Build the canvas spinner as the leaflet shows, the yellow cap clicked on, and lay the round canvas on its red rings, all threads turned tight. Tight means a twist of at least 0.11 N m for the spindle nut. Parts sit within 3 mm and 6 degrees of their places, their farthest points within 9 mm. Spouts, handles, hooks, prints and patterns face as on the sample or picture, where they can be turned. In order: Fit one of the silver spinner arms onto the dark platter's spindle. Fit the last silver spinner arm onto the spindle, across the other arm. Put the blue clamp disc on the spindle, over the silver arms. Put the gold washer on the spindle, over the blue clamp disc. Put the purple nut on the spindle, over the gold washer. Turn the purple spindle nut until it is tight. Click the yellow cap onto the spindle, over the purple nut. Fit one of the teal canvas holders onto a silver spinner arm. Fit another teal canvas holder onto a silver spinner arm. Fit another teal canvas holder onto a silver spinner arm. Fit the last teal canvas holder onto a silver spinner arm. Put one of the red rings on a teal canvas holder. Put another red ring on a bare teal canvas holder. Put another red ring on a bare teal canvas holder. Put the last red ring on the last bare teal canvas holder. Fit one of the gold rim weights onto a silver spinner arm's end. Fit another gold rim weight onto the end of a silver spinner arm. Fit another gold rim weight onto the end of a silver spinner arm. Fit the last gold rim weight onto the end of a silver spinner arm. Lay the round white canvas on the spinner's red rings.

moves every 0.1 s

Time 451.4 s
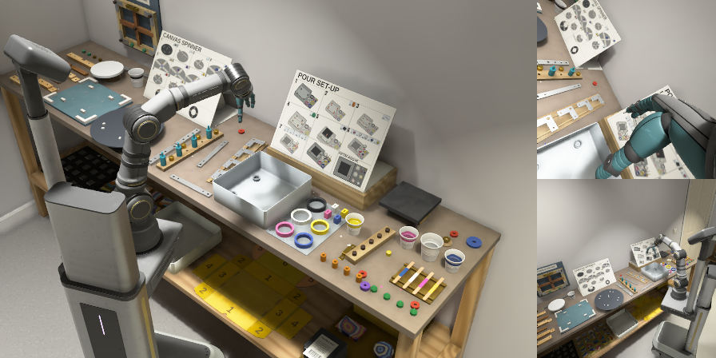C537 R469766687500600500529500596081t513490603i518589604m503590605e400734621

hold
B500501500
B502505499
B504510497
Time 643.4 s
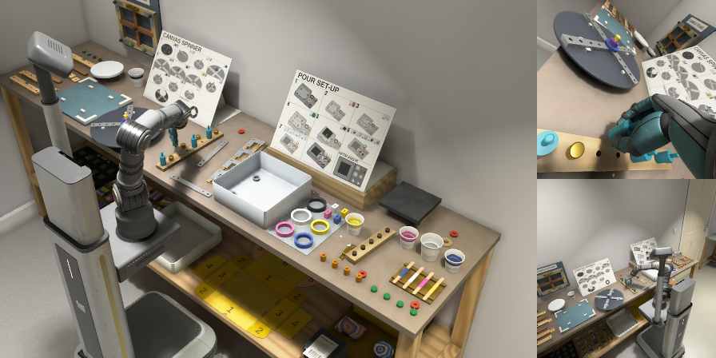C537 R399829740500600500468500595015t513526605i520554605m505553605e386761646

R459486545500502500500
R458493546500502500500
R457497547501502500500
R457498547501502500500
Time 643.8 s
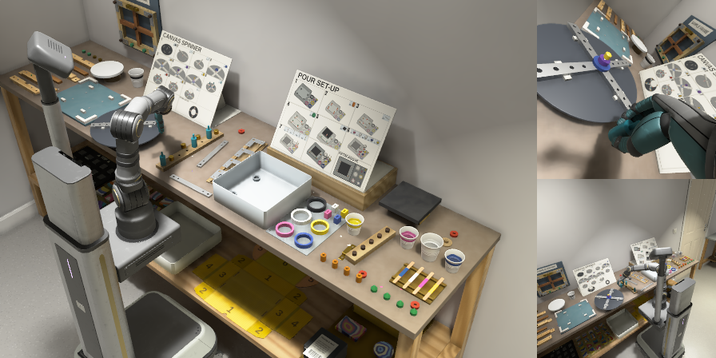C537 R384824756500600499470501595015t513526605i520554605m505553605e378760659

R457498547501502500500
R457498547501502501500
R457498547501502501500
R458498547500503500500e468517541
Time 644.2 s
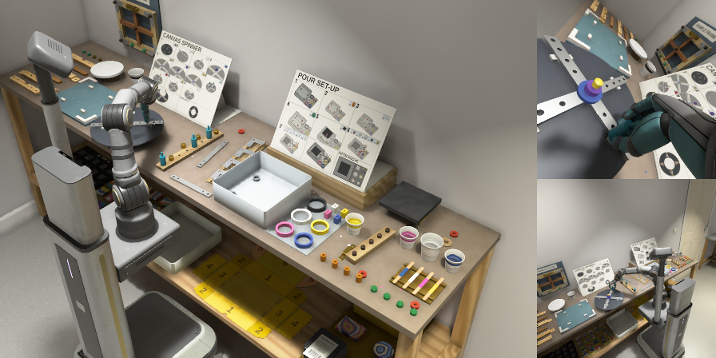C537 R365823775500600499473501596015t513526605i520554605m505553605e367763674

R459498546e468522541
R460499545501502500500
R462500543501502501500
R470502534501502501500
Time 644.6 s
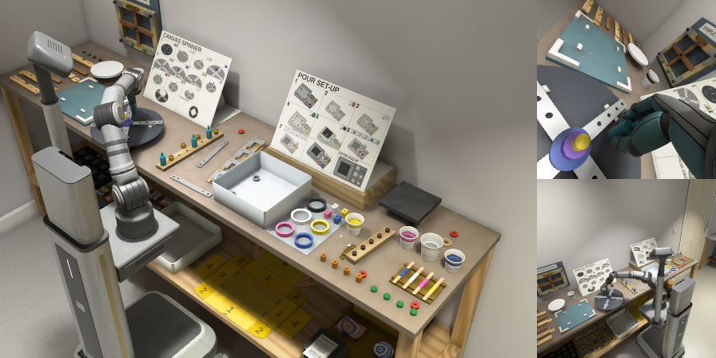C537 R350823792500600499475501597015t513526605i520554605m505553605e356771689

R480504524
R491503512
R497501505
R500499501501500500500
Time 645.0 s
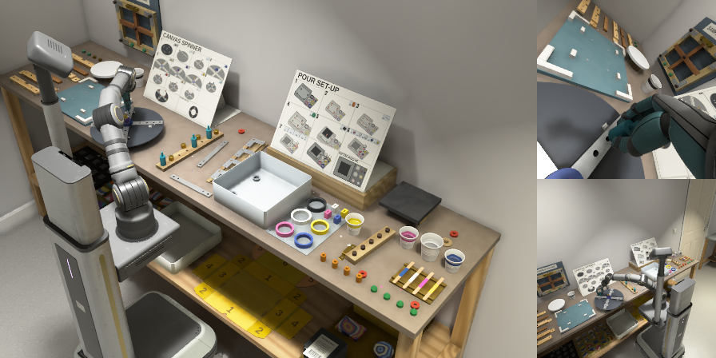C537 R344824798500600499477501597015t513526605i520554605m505553605e353777695

hold
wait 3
R502499499
hold
hold
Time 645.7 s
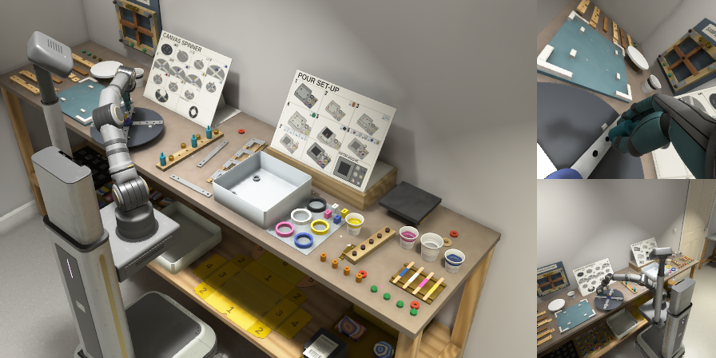C537 R344824798500600500477500597015t513526605i520554605m505553605e354776695

hold
R501502498
R501505497
R501506498
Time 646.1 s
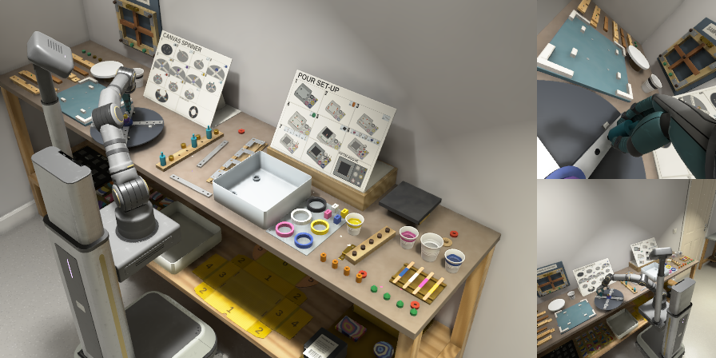C537 R344825797500600500477500597015t513526605i520554605m505553605e353776694

R502506501
R502506501
R501506500
R500506499
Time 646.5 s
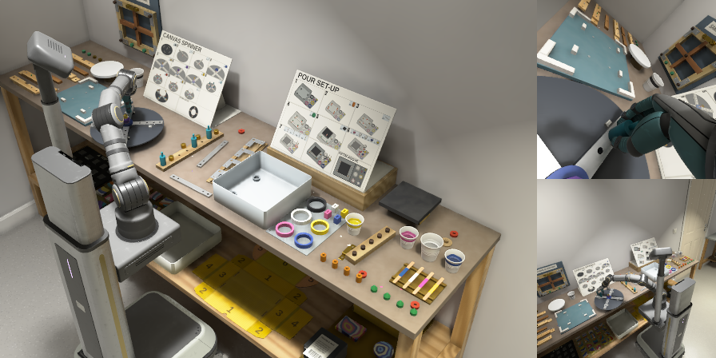C537 R344828798500600500477500597015t513526605i520554605m505553605e353776695

R501505499
hold
R501501500
hold
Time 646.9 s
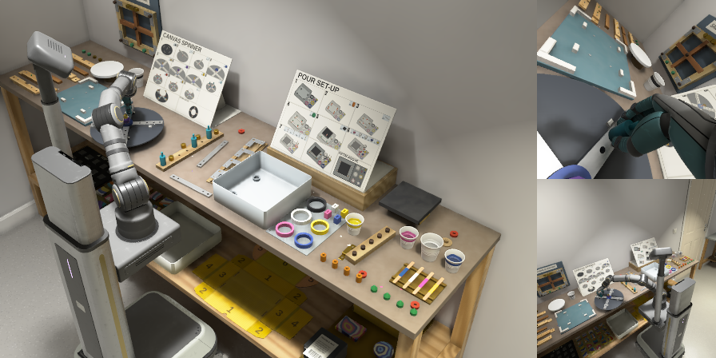C537 R344829798500600500477500597015t513526605i520554605m505553605e353776695

hold
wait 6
Rt501507498i499496499m500497499
Rt500501500i500499500m500499500
Rt500499500i500501500m500501500
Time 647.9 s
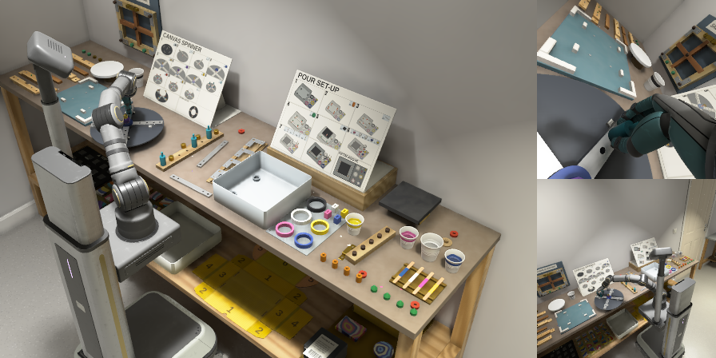C537 R344829798500600500477500597016t513525605i520554606m505554605e353776695

Rt500499500i500502500m500502500
Rt500498500i500503500m500503500
Rt500498500i500503500m500503500
R501500499t500495500i500504500m500505500
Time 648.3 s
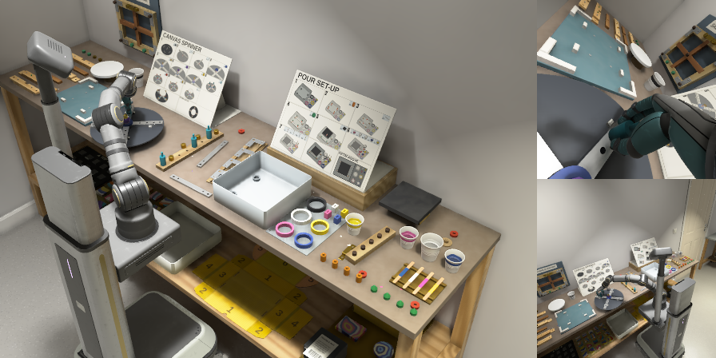C537 R344829798500600500477500597022t512523605i521558606m505557605e353776695

Rm500503500
hold
hold
Ri499500500
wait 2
R501485500
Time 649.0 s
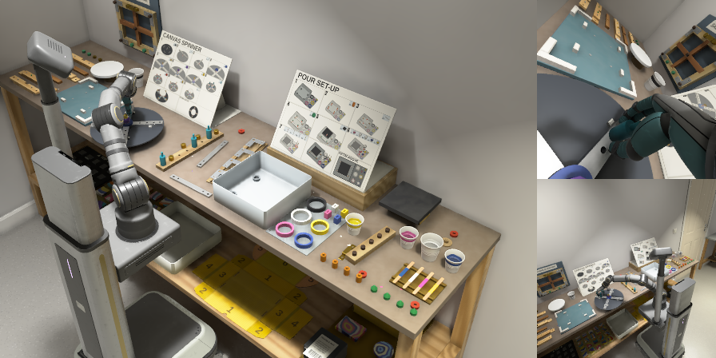C537 R344829798500600500477500597028t512519605i520560606m505560605e353776695

R503471500t500498500i500502500m500502500
R512462496501502500500m500503500
R524464492501504500500m500502500
R540476487500506500500
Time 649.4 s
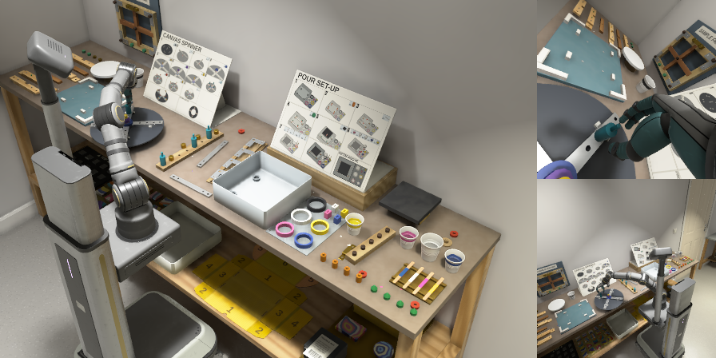C537 R348818797500600500479500598032t512517605i520562606m505562605e355774693

R551489484500507500500e512487486
R558500481500508500500e512486484
R558504479500508500500
R557505475500509500500
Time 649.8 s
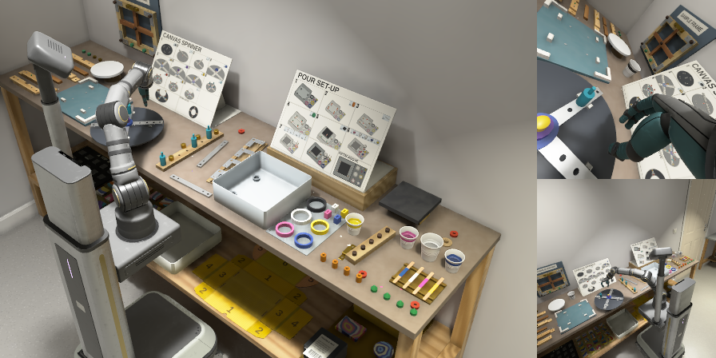C537 R367816790500600501488499599032t512517605i520562606m505562605e360769687

R555505473500509500500
R553505469500509500500
R552506466499508499500
R550506463499509499500
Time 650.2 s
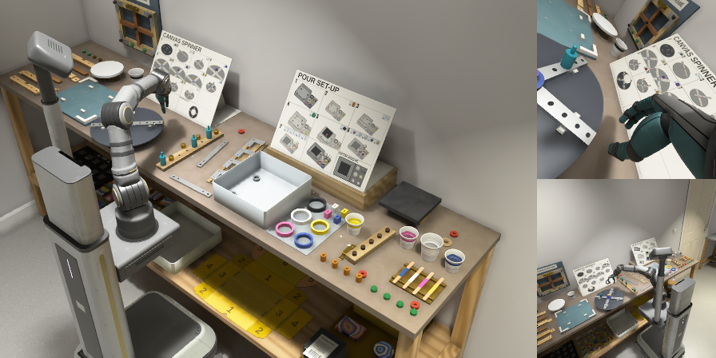C537 R387818780500600501499499600032t512517605i520562606m505562605e367764679

R547506461499509500500
R544505458500509500500
R542505456500508500500
R540506456500508500500
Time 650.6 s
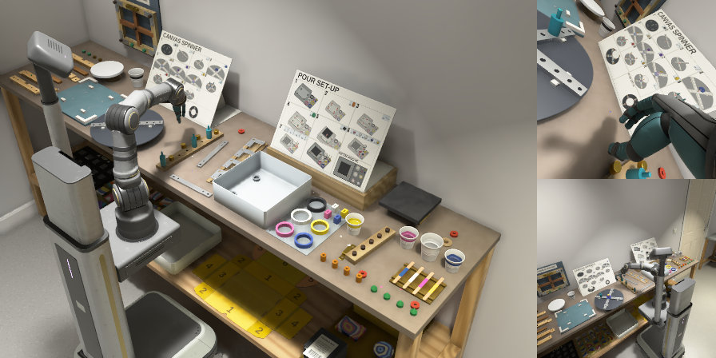C537 R402820767500600501509499600032t512517605i520562606m505562605e374760667

R536507458499507500500
R528508467499506500500
R519508477
R510506489500502499500
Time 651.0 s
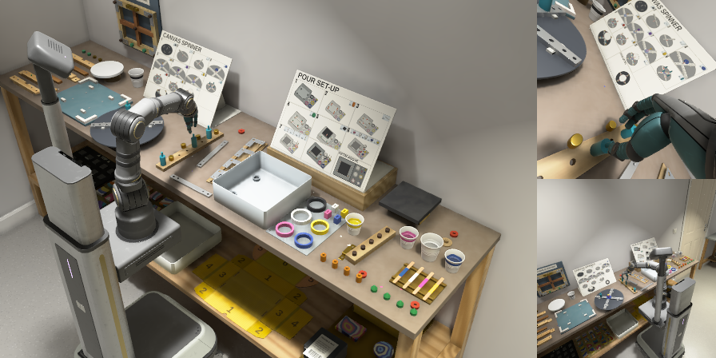C537 R414823753500600501518499598032t512517605i520562606m505562605e380760657

hold
hold
hold
R501510501499500501500
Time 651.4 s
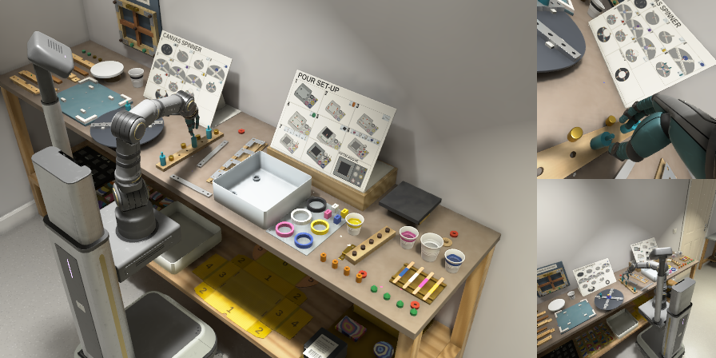C537 R415824751501600501519499598032t512517605i520562606m505562605e380760656

R500521501
R500530501499500501500
R501531500
R501527500
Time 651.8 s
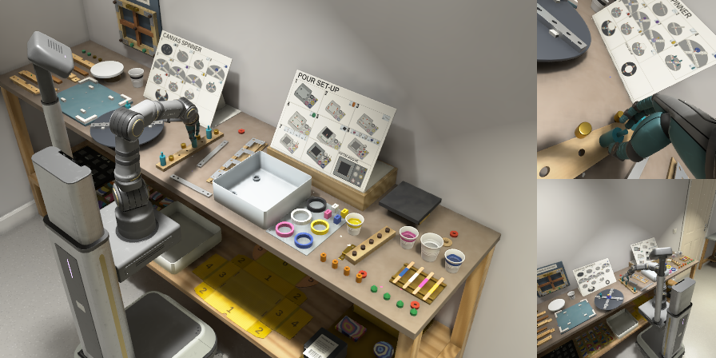C537 R415833752500600500519501598032t512517605i520562606m505562605e378760661

R501520500
R501511500
hold
hold
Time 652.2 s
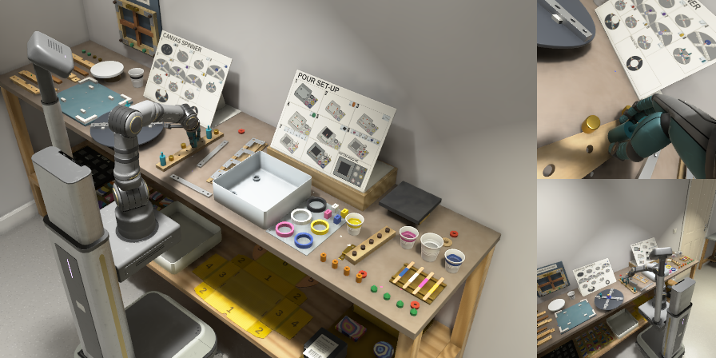C537 R415839751500600500519501598032t512517605i520562606m505562605e377760664

Rt501504500i500496500m500497500
Rt500507500i500494500m500495500
Ri500494500m500495500
Rt500506500i500494500m500495500
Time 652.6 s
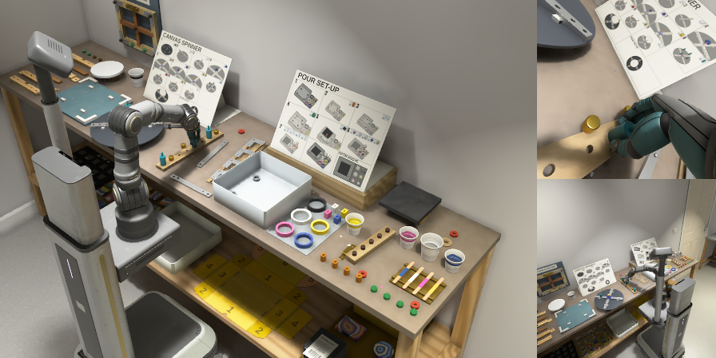C537 R415839751500600500519500598024t513521605i520558606m505558605e377760664

Rt500505500i500494500m500495500
Rt500501500i500494500m500495500
Ri500499499m500495500
Rt501507498i500496498m500499499
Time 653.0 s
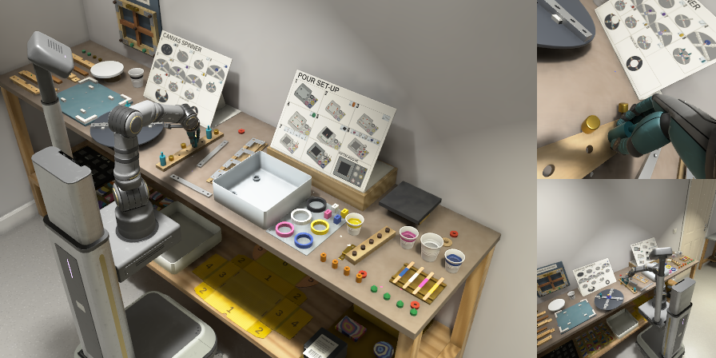C537 R415839752500600500519500598018t512523605i520553606m505553606e377760664

Rt502513496i499495498m500498498
Rt502514496i499494498
Rt501512497m500496499
Ri499493498
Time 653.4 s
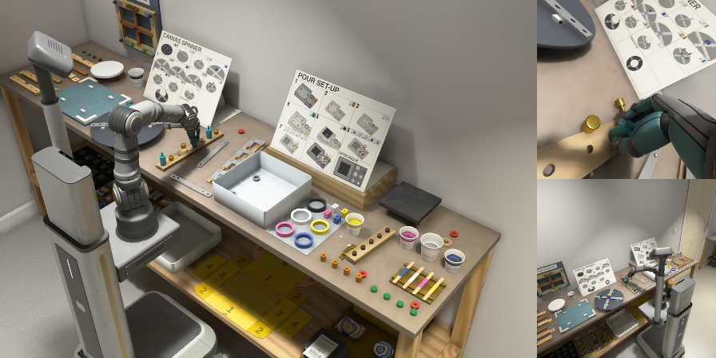C537 R415839751500600500519500598015t512526604i520553605m506554605e377760664

Rm500495498
hold
hold
R499486501
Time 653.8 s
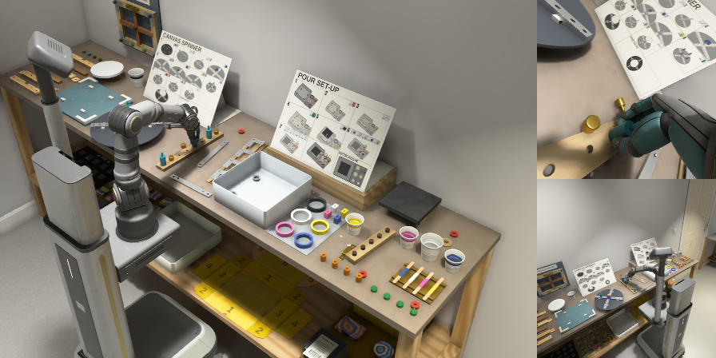C537 R415839752500600500519500598015t512525605i521553605m506553605e377760664

R495472503
R483465509500499500500
R470467517
R458476525500498500500
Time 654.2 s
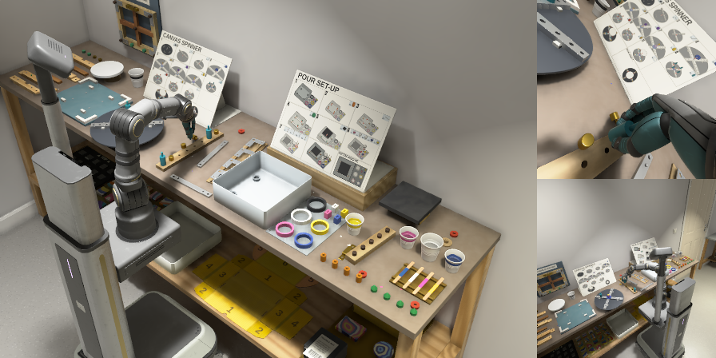C537 R410828754500600500518500598015t512525605i521553605m506553605e379760659

R451484528500498500500
R448492530500498500500
R448495530500498500500
R448497530500498501500t503513496i498493498
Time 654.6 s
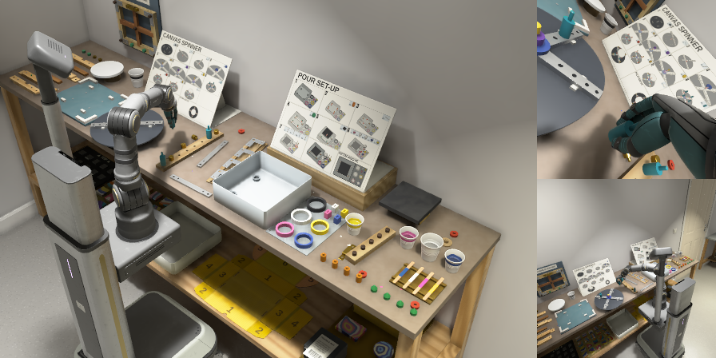C537 R391824765500600499516501599015t512525605i521553605m506553605e375760664

R448497530500497501500t503515496i498492498m499495498e477505523
R450498529t502511497i498493499m499496499
R453499527501498500500t502511497i499493498
R464502521501499500500i499492498
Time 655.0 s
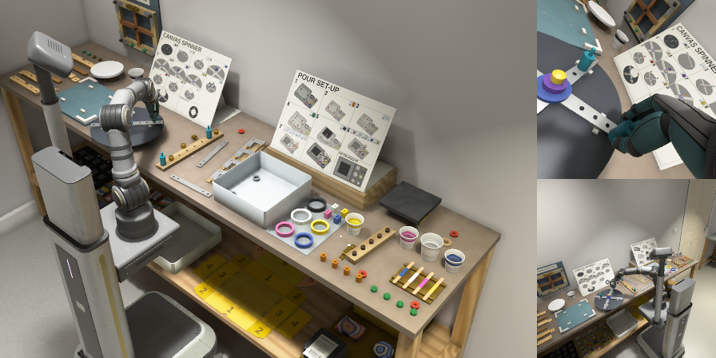C537 R372823776500600499513501599015t513526605i520553606m505554605e366762673

R475504514
R487504507t501512497m500495498
hold
Ri498492497
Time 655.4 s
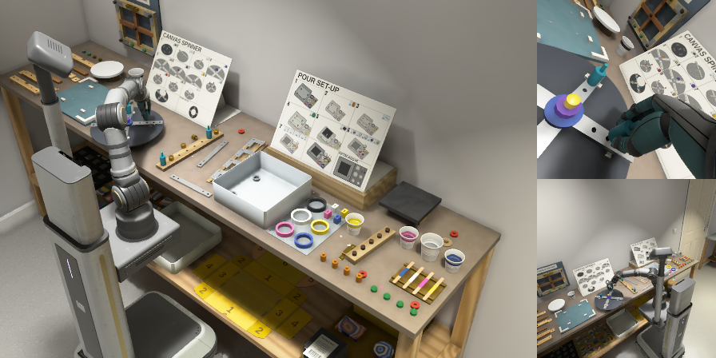C537 R365824779500600499512501599015t513526605i521553606m505553605e362764676

Rt502513496
R502499500500499500500
hold
hold
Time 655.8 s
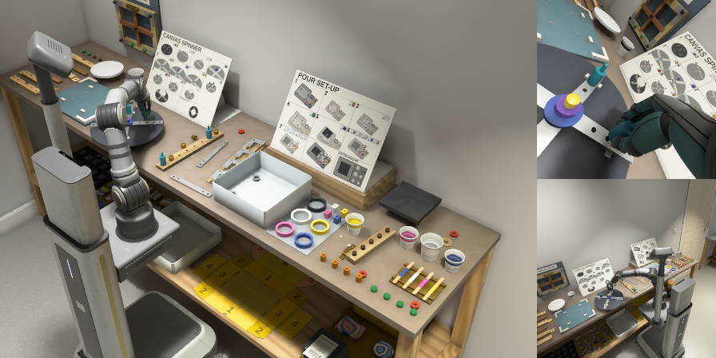C537 R365824779500600500512500599015t513526605i520553606m505553605e362764676

hold
R501503499
R500506499
R501507499501500500500
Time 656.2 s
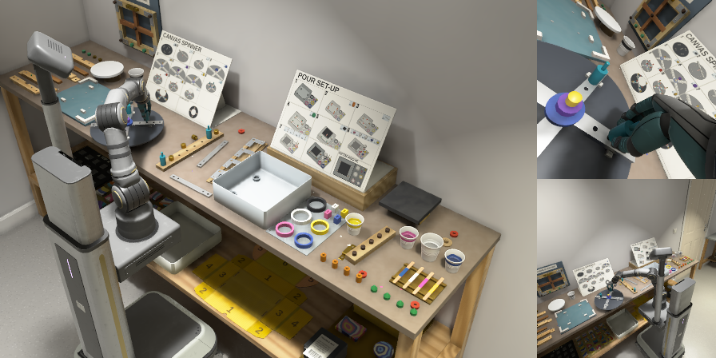C537 R365826779500600499511501599015t513526605i520553606m505553605e362764676

R502505501
R502505501
R501506500
R501506499
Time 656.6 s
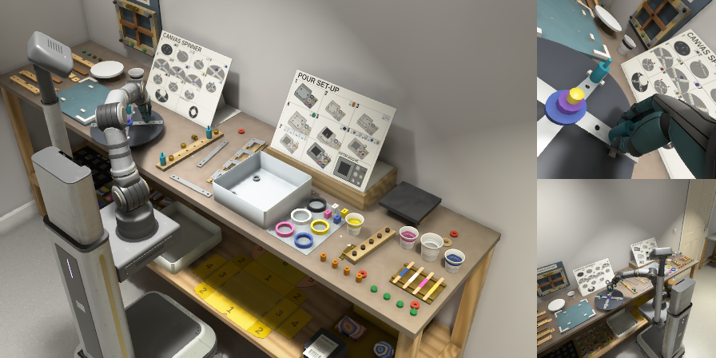C537 R365828779500600500511500599015t513526605i520553606m505553605e362764676

R501506499
hold
hold
R501500500
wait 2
Rt500507498i499496499m500497499
Rt500501500i500500501m500500501
